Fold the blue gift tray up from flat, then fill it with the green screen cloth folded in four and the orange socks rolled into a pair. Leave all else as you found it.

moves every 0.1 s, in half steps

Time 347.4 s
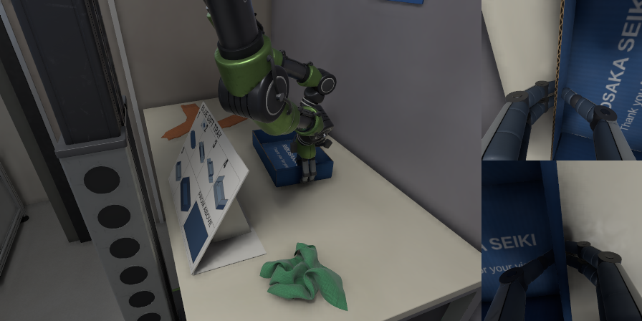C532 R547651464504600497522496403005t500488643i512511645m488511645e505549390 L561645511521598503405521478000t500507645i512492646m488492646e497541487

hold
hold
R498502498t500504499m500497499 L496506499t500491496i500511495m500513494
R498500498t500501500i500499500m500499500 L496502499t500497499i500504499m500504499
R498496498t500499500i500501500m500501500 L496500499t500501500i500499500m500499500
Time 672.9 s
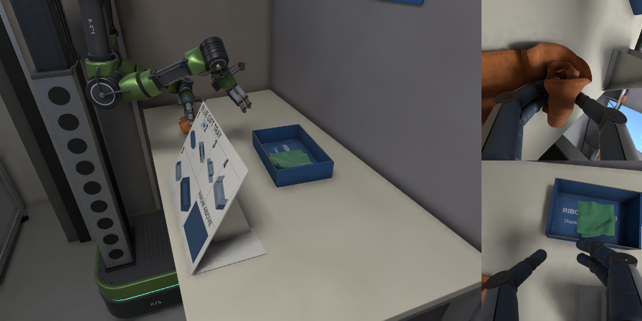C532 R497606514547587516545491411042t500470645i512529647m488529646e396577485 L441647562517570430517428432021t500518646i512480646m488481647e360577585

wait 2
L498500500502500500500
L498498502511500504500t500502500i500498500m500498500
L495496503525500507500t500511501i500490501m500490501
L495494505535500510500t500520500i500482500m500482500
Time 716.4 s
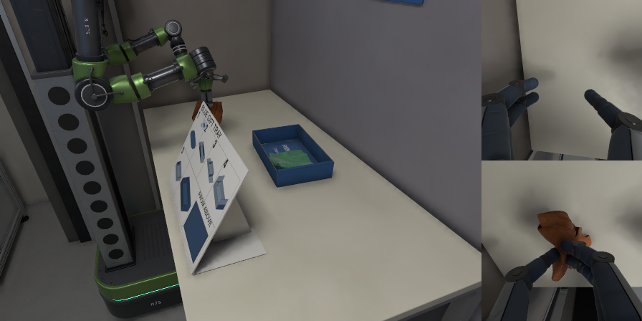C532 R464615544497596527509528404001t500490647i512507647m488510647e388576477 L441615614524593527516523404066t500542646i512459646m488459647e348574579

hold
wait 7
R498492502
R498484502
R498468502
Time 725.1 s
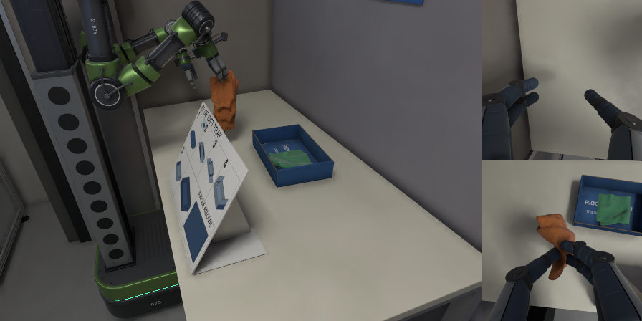C532 R479584529535592519547500412001t500490647i512507647m488510647e397577483 L441616614524593527516523404066t500542646i512459646m488459647e348574579

hold
hold
hold
hold
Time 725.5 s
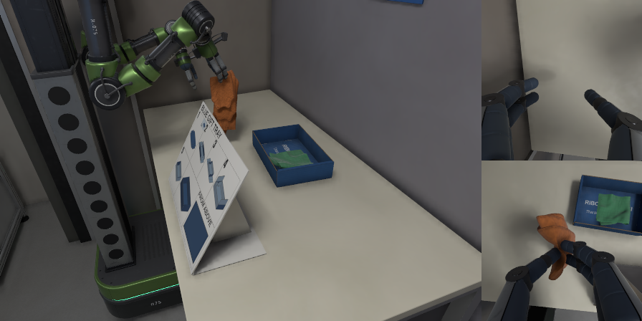C532 R479584529535592519547500412001t500490647i512507647m488510647e397577483 L441616614524593527516523404066t500542646i512459646m488459647e348574579

hold
hold
hold
hold
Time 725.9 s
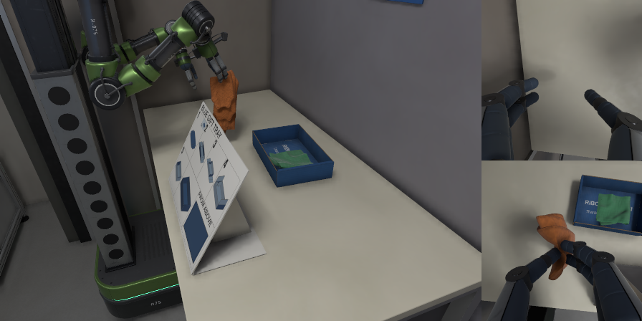C532 R479584529535592519547500412001t500490647i512507647m488510647e397577483 L441616614524593527516523404066t500542646i512459646m488459647e348574579

hold
hold
hold
hold
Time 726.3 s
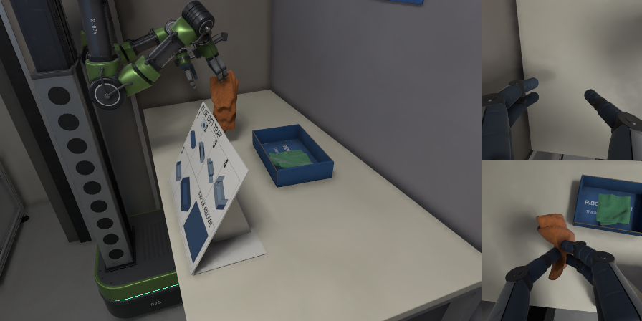C532 R479584529535592519547500412001t500490647i512507647m488510647e397577483 L441616614524593527516523404066t500542646i512459646m488459647e348574579

hold
hold
hold
hold
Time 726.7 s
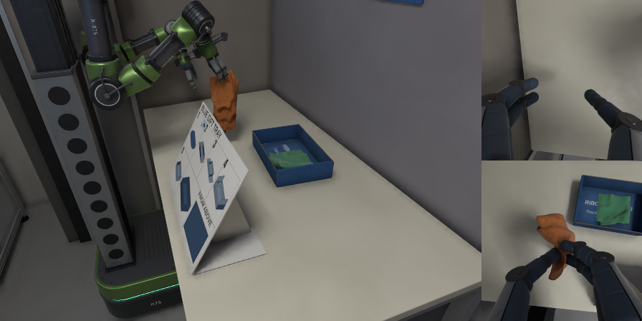C532 R479584529535592519547500412001t500490647i512507647m488510647e397577483 L441616614524593527516523404066t500542646i512459646m488459647e348574579

R495504503
R492510507
R483522515498498502500
R475530521495496503500
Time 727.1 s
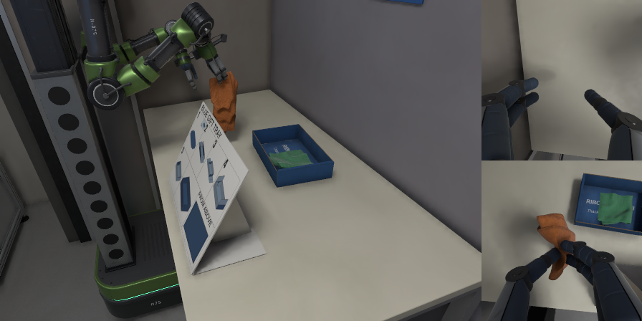C532 R478586531535592519548500412001t500490647i512507647m488510647e396577482 L441616614524593527516523404066t500542646i512459646m488459647e348574579

R467538528493496505500
R465544531493494505500
R464546533493494505500
R464546533493494503500
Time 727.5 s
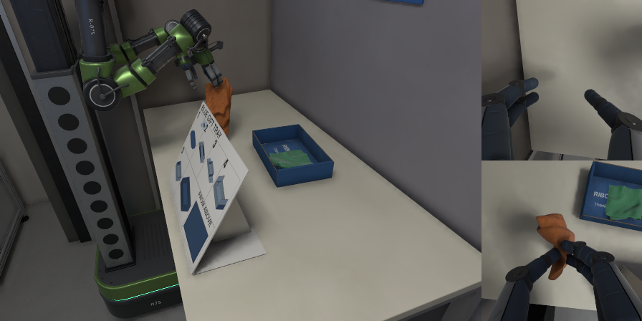C532 R473593535532593516550497414001t500490647i512507647m488510647e393577480 L441615614524593527516523404066t500542646i512459646m488459647e348574579

R462546533491496502500
R462546535491496504500
R462546535493496505500
R462546533493494505500
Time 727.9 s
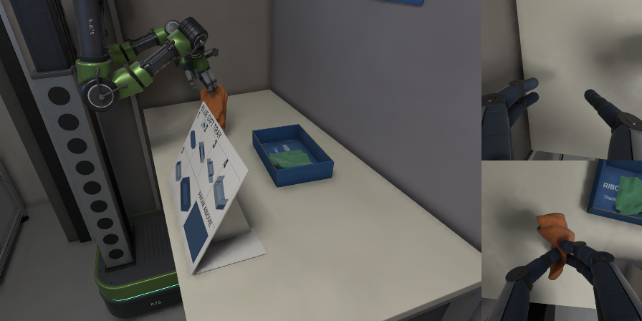C532 R468600541530595512552494415001t500491647i512507647m488510647e392576477 L441615614524593527516523404066t500542646i512459646m488459647e348574579

R464546533493494505500
R464546533493494505500
R464546535493494505500
R462546533493494505500
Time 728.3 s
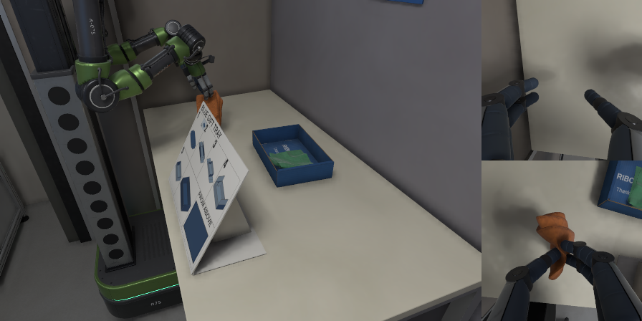C532 R462607546527596509555492417001t500491646i512507647m488510647e392576474 L441615614524593527516523404066t500542646i512459646m488459647e348574579

R462546533493496505500
R462546533493496505500
R462546533491494504500
R462546533491494504500
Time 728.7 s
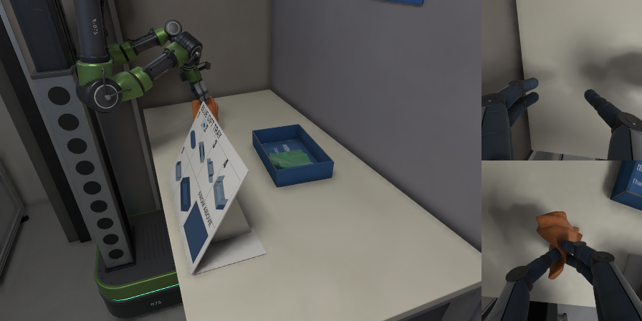C532 R457615551525597505557490419001t500491646i512507647m488510647e394576473 L441615614524593527516523404066t500542646i512459646m488459647e348574579

R462546533489492504500
R462546533491492504500
R462546533489492504500
R462546533491492504500
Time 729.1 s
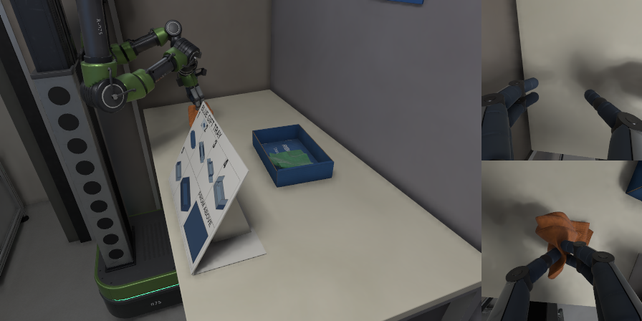C532 R452621556523597501560487421000t500491646i512507647m488510647e397577474 L441616614524593527516523404066t500542646i512459646m488459647e348574579

R462546533489492506500
R463546531489492506500
R463546531489494506500
R462546533491494504500
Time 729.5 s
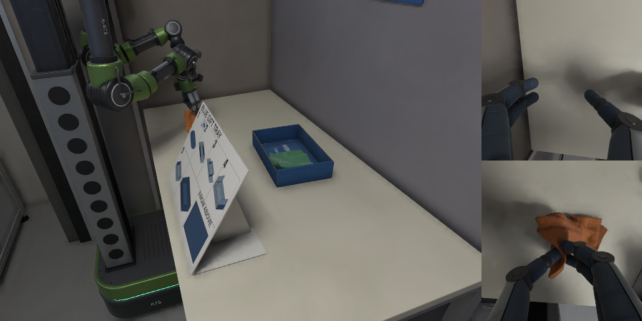C532 R445630561520598495564483425000t500491646i512507647m488510647e401577476 L441616614524593527516523404066t500542646i512459646m488459647e348574579

R460546532491494504500
R462546533489492504500
R463546531489492506500
R463546531489492506500
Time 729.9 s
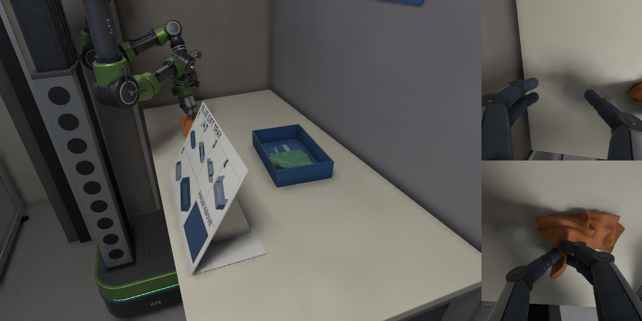C532 R440637566518598490567480429000t500491646i512507647m488510647e404578481 L441616614524593527516523404066t500542646i512459646m488459647e348574579

R463546531490494506500
R463542529491494504500
R470534524493494505500
R478524518495496503500
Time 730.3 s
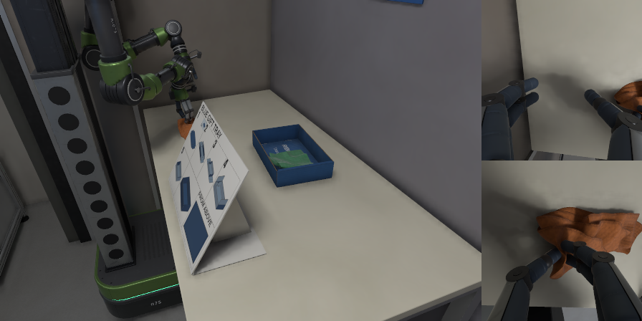C532 R435643571516598485570478432000t500491646i512507647m488510647e407578486 L441616614524593527516523404066t500542646i512459646m488459647e348574579

hold
R493506503
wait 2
R498500500
hold
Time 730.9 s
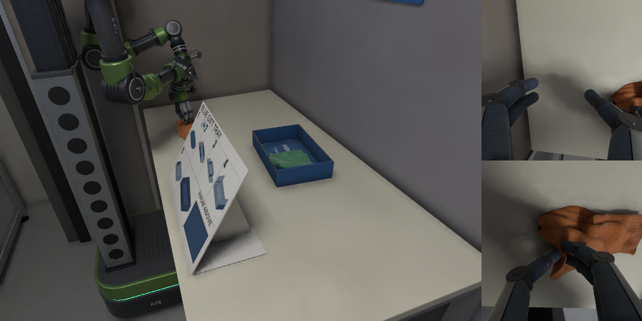C532 R433645572516598485570478432000t500491646i512507647m488510647e407578488 L441616614524593527516523404066t500542646i512459646m488459647e348574579

hold
Rt500506495i500497497m500496497
Rt500486499i500516500m500514500
Rt500477500i500522500m500521500
Rt500470500i500530500m500525500
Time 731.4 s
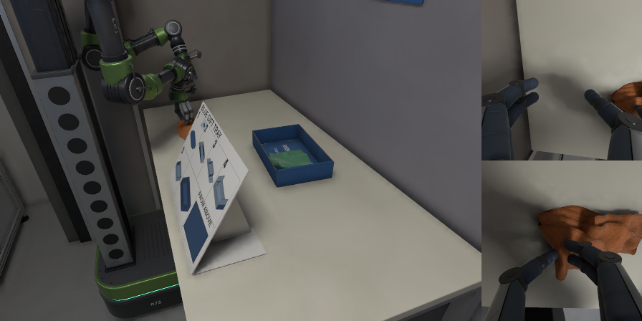C532 R433645572516598485570478432020t500481645i512518647m488519647e407578488 L441616614524593527516523404066t500542646i512459646m488459647e348574579

Rt500479500m500519500
Rt500490499i500512499
Rt500497500
hold
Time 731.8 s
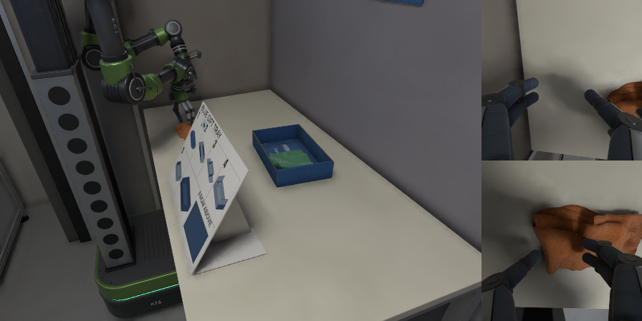C532 R433645572516598485570478432060t500461646i512538646m488538647e407578488 L441616614524593527516523404066t500542646i512459646m488459647e348574579

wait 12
R498492498
R500484498
R501468496
R503456495
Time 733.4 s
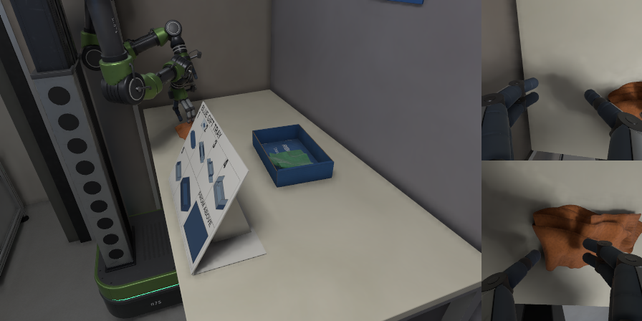C532 R434642571516598485570478432060t500461646i512538646m488538647e407578487 L441616614524593527516523404066t500542646i512459646m488459647e348574579

R508450490 L495500497500502500500
R516452483502504502500 L487502493502506500500
R526460475505508505500 L476506489502512500500
R536470467509512508500 L465510482504520501500
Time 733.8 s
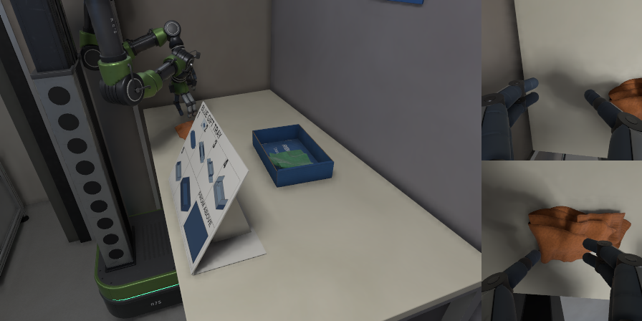C532 R436635569514598486569480431060t500461646i512538646m488538647e406578486 L439616613524593527513524404066t500542646i512459646m488459647e347573578

R544480458510514508500 L454512478504524501500
R547486453510516508500 L450514475505526503500
R550490449510518508500 L448514475505528503500
R552492450510518508500 L448514475505528503500
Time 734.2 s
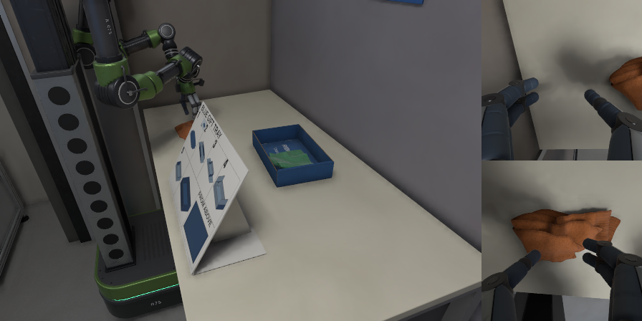C532 R443633562508599491564488424060t500461646i512538646m488538647e404578482 L431618610527593525499527404066t500542646i512459646m488459647e341571575

R553494452510518508500 L448514475503528503500
R553498452510516508500 L448514476503528503500
R551506452510514508500 L448514476503530503500
R551512454510512508500 L448514476505530503500
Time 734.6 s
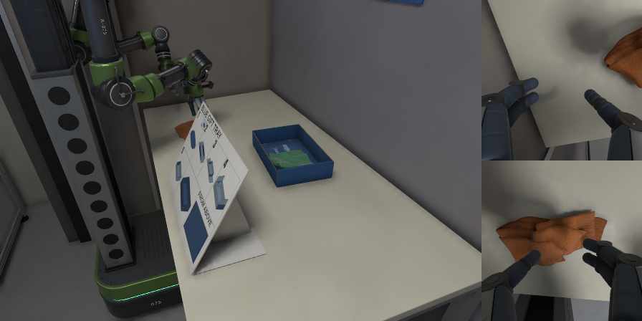C532 R452633555502600497557496418060t500461646i512538646m488538647e401577480 L424621606529593523483529406066t500542646i512459646m488459647e334568571

R550520458509512506500 L448514475505530503500
R550526460509512506500 L448514476505528503500
R550530460507510504500 L448516475503528503500
R549534461507510504500 L448516476503528503500
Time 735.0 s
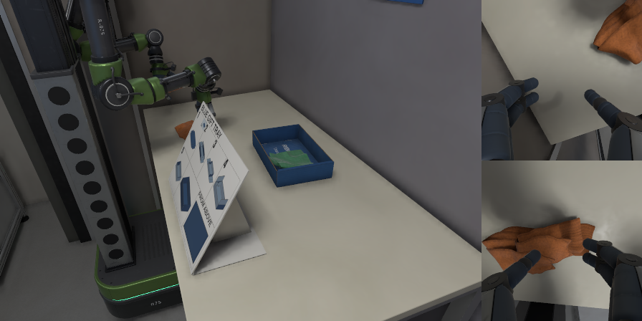C532 R459637549499600502552502415060t500461646i512538646m488538647e400577481 L416623602532593521469531410066t500542646i512459646m488459647e328563567

R547534461507510504500 L448516476503528503500
R544534465507510504500 L450514477505528503500
R537528471505508503500 L448514476505528503500
R527520479 L448514475505528503500
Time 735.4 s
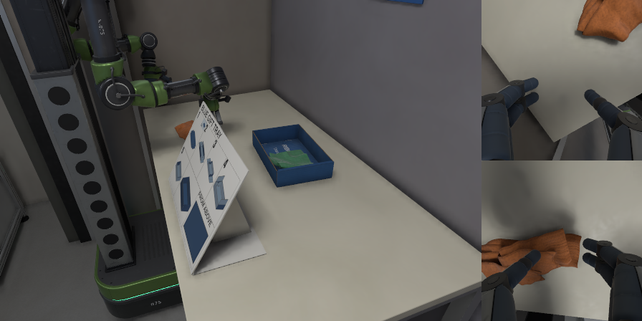C532 R466642544497600506548506412060t500461646i512538646m488538647e402578483 L408625599533593518455532417066t500542646i512459646m488459647e322559564

R515510487502502500500 L450514477504528501500
L452514477504528501500
L461512481503522503500
L472508486503516503500
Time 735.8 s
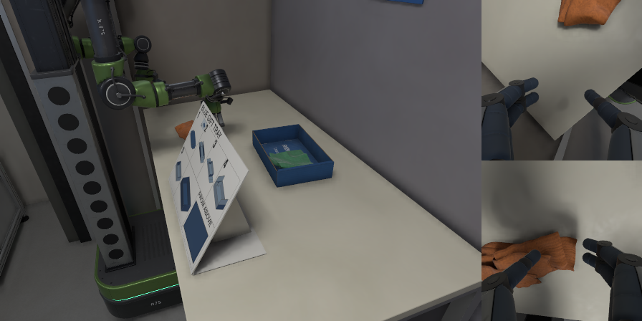C532 R467643542497600506548507412060t500461646i512538646m488538647e402578483 L401627595535593515444534425066t500542646i512459646m488459647e317554561

L483504492
R500500500
hold
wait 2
R498502500500502500500t500508500i500492500m500491500
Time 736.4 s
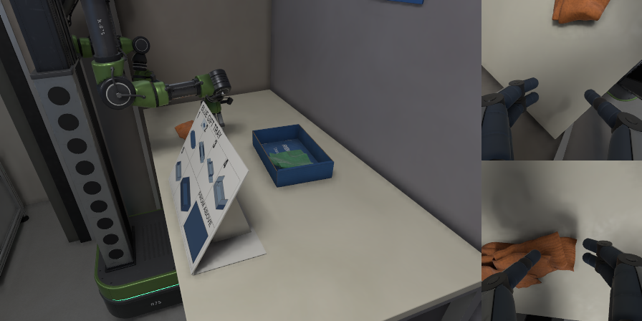C532 R468643542497600506547507412060t500461646i512538646m488538647e402578483 L399628595534593515441534426066t500542646i512459646m488459647e315553562

R498504502t500512500i500488500m500488500
R495510503498504500500t500502500i500499500m500499500
R493514505498506500500t500506499i500496499m500496499
R491518504498508500500t500504500i500497500m500496500
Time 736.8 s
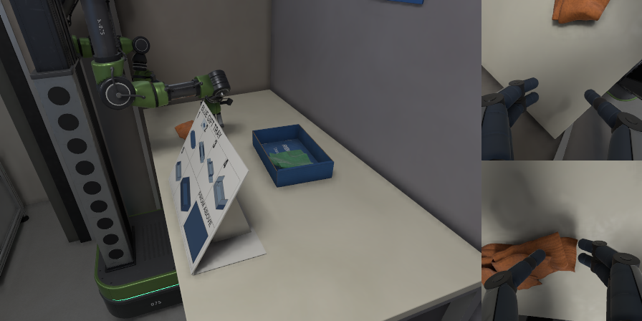C532 R467644543497600506546506411047t500468646i512532646m488531647e402578483 L399628595534593515441534426066t500542646i512459646m488459647e315553562

R491520504498510500500t500506499m500495499
R491520504496510499500t500510498i500492499m500492499
R491520504497510497500t500501500i500498500m500499500
R490520506497510497500t500503500i500497500m500497500
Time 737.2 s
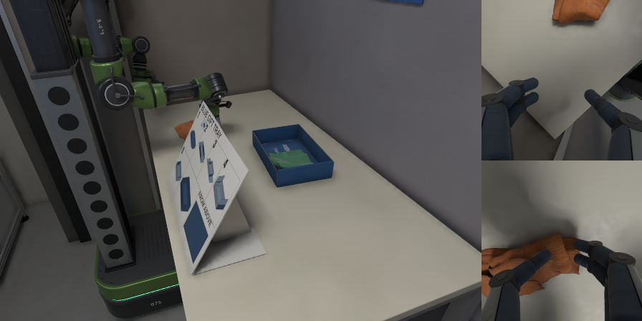C532 R466647543497600504541505409031t500476644i512525646m488524646e401578482 L399628595534593515441534426066t500542646i512459646m488459647e315553562

R490520506498510498500t500496501i500501501m500502501
R493516505498508500500
R495512503498506500500
hold
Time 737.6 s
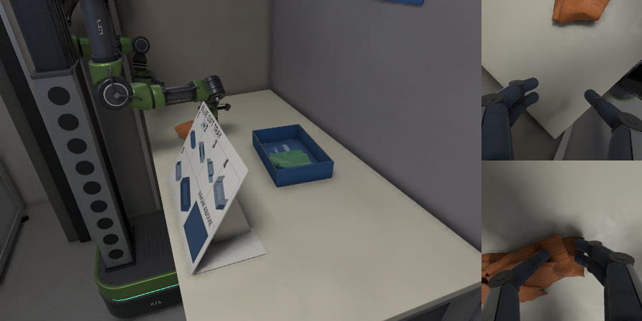C532 R465650544498600503537503407036t500473645i512526647m488526647e400577482 L399628595534593515441534426066t500542646i512459646m488459647e315553562

hold
hold
R500500500
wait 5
R502500500
hold
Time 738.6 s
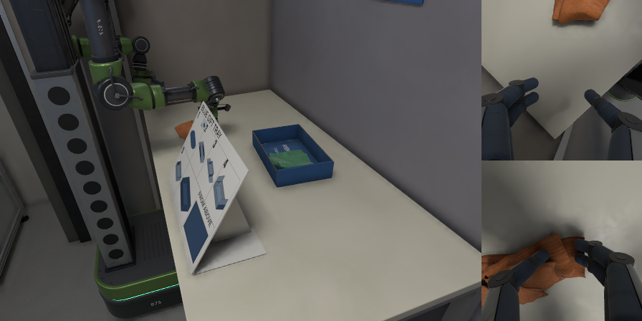C532 R465650544499600502537503407036t500473645i512526647m488526647e401577482 L399628595534593515441534426066t500542646i512459646m488459647e315553562

hold
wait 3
R498502500
R498504500
R498506500
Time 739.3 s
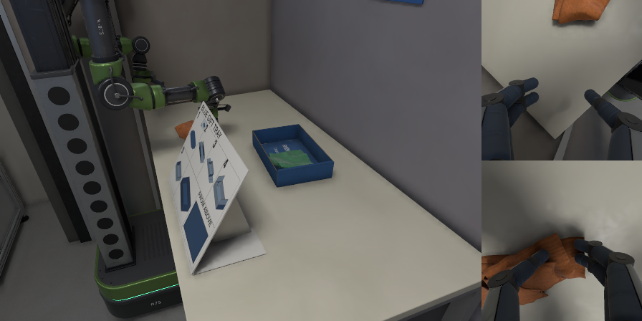C532 R465651544499600502536503407036t500473645i512526647m488526647e401577482 L399628595534593515441534426066t500542646i512459646m488459647e315553562

R500506500
hold
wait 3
Rt500504501i500495500m500494500
Rt500504500
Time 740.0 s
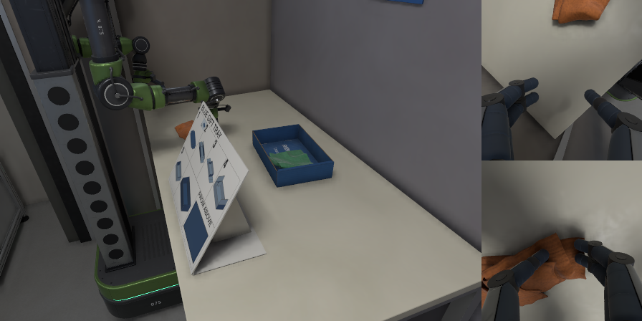C532 R465651544499600502536503407035t500473645i512525647m488525647e401578482 L399628595534593515441534426066t500542646i512459646m488459647e315553562

Rt500505500i500495500
Rt500506500i500495500m500494500
Ri500495500m500495500 L500500500
Rt500505500i500495500m500495500
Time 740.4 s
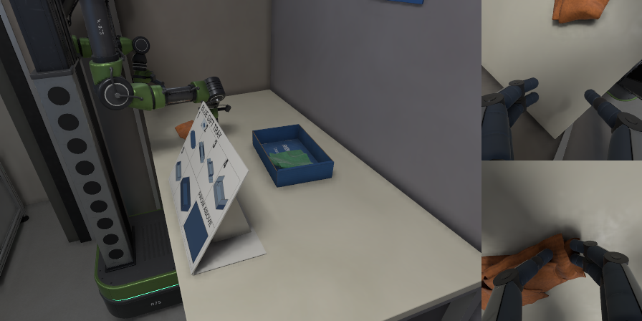C532 R465651544499600503536503407022t500479646i512519647m488518647e401578482 L399628595534593515441534426066t500542646i512459646m488459647e315553562

Rt500505500i500495500m500495500
Rt500505500i500495500m500495500
Rt500505500i500495500m500495500
Rt500505500i500495500m500494500
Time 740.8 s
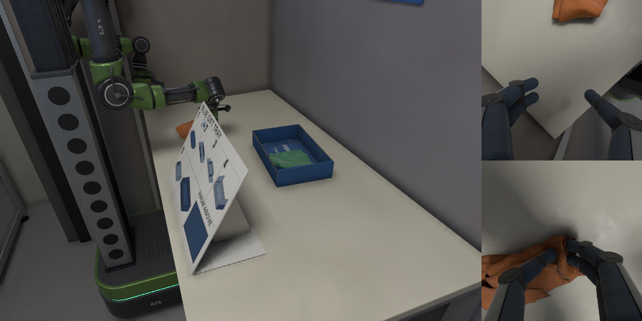C532 R465651544499600503536503407012t500484646i512514647m488513647e401578482 L399628595534593515441534426066t500542646i512459646m488459647e315553562

Rt500505500i500495500m500494500
Rt500505500i500495500m500494500
Rt500505500i500495500m500494500
Rt500506500i500494500m500493500
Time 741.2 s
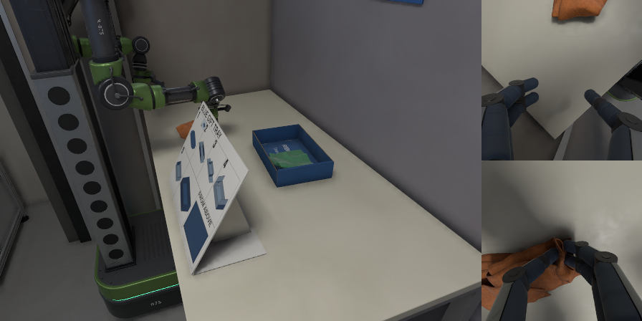C532 R465651545499600503537503407003t500488646i512509647m488508648e401578482 L399628595534593515441534426066t500542646i512459646m488459647e315553562

Rt500501499i500494499m500493499
R498504498i500493499m500492498
R498504498t500505498i500497498m500495497
Rt500512496i500493497m500491496
R498502500t500518493i500489495m500487494
Rt500521490i500485493m500484492
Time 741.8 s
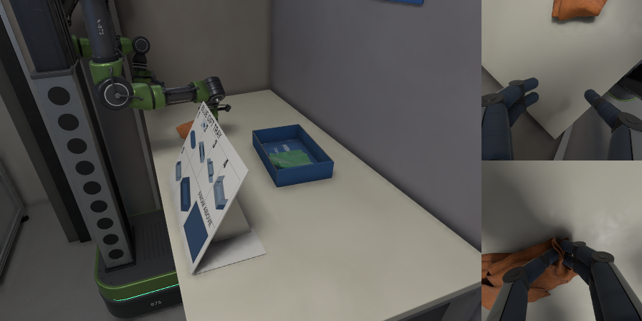C532 R465651544499600503537503407001t500488646i512506647m488506648e401578482 L399628595534593515441534426066t500542646i512459646m488459647e315553562

Rt500521490
hold
hold
hold
hold
hold
hold
hold
R500504498
hold
R500502498
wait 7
R500498500502500500500
R498494502
R497484503504500501500
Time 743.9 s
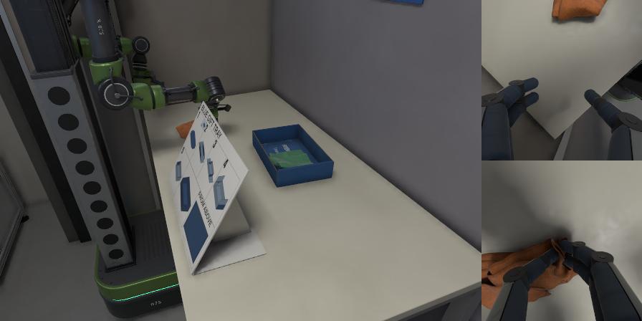C532 R465651544498600503537504407000t500489646i512506647m488506648e401578482 L399628595534593515441534426066t500542646i512459646m488459647e315553562

R497474505506500501500
R496466507507500504500
R496462509509500504500
R496460511509500504500
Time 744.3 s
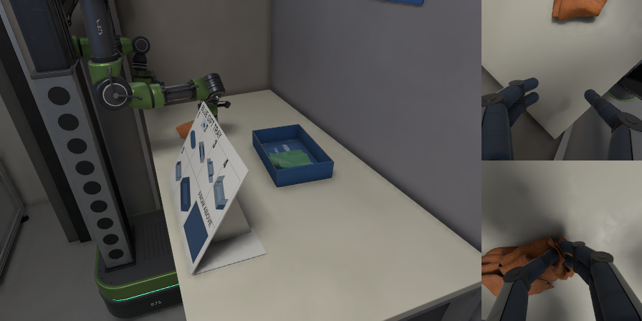C532 R464646546497600507537507407000t500489646i512505647m488506648e400577481 L399628595534593515441534426066t500542646i512459646m488459647e315553562

R496460511509500504500
R497460512509500504500
R496460509509500504500
R496460509509500504500
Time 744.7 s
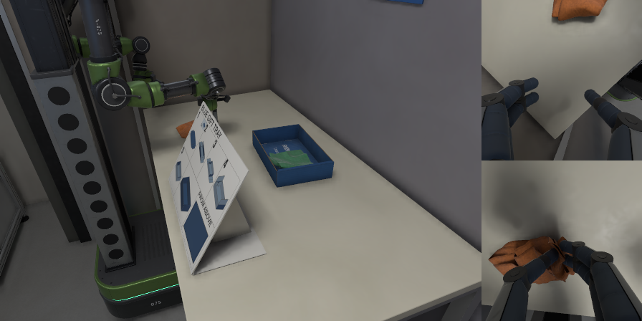C532 R464640547495599512536513408000t500489646i512505647m488506648e399577481 L399628595534593515441534426066t500542646i512459646m488459647e315553562

R496462509507500504500
R496468507505500503500
R499478506506500501500
R499486504504500501500
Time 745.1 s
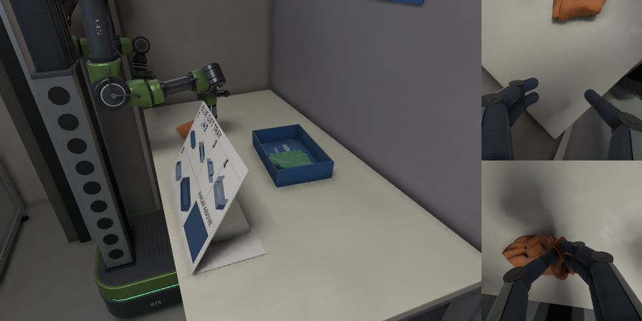C532 R463635549494599515536517408000t500489646i512505647m488506648e399577481 L399628595534593515441534426066t500542646i512459646m488459647e315553562

hold
hold
hold
hold
R497494503
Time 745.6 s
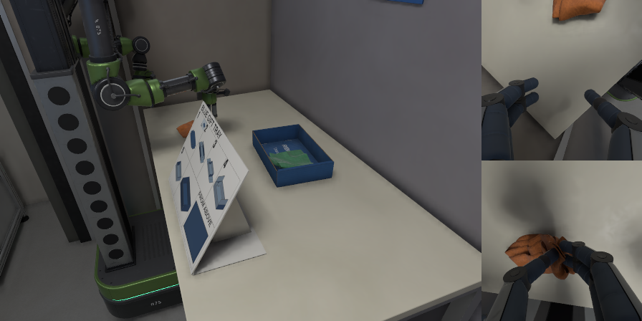C532 R463634549493598516536518408000t500489646i512505647m488506648e399577481 L399628595534593515441534426066t500542646i512459646m488459647e315553562

R496484509502502500500
R492466519504502501500
R487450530
R486438538505500503500
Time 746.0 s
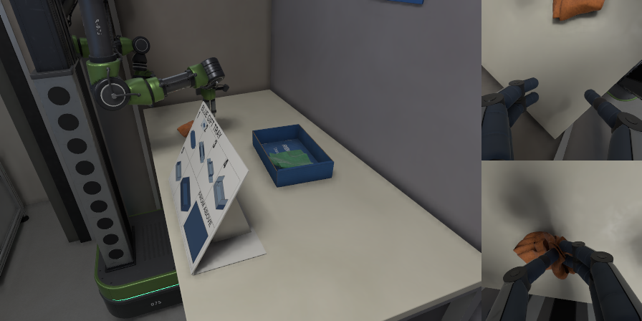C532 R462629552493598518535519408000t500489646i512505647m488506648e399577481 L399628595534593515441534426066t500542646i512459646m488459647e315553562

R483432541507500504500
R482428543507500504500
R482428543507502504500
R482426545507502504500
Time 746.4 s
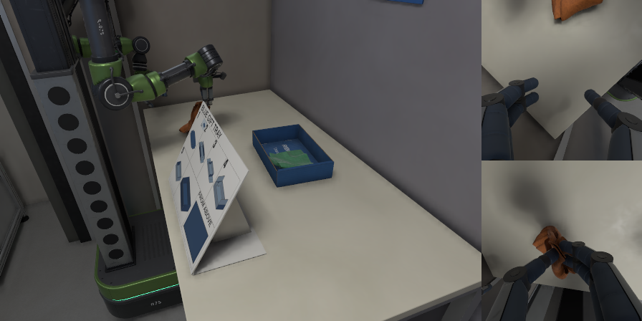C532 R460618559492597521535523409000t500489646i512505647m488506648e400577481 L399628595534593515441534426066t500542646i512459646m488459647e315553562

R482426543507502504500
R482426545508502502500
R482428543508500502500
R482428543508502502500
